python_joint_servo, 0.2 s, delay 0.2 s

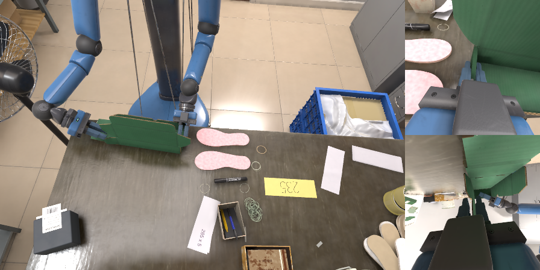R joints 18 15 74 59 -100 77, 525 -162 77, 9 86 -50, -99 5 -9, 18. L joints -11 -17 102 -15 -24 17, 510 154 40, 88 -7 -48, -8 -100 -1, 12. Torso joints 659. Base. Camera 980 226 973, -47 1 -88, -6 100 5
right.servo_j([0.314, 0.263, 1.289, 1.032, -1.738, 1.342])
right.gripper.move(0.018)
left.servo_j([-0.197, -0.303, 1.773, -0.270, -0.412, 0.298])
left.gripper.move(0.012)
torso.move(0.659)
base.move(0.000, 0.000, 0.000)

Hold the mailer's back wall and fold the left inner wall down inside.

right.servo_j([0.326, 0.313, 1.229, 0.987, -1.764, 0.967])
left.servo_j([-0.199, -0.302, 1.758, -0.317, -0.393, 0.336])
left.gripper.move(0.007)
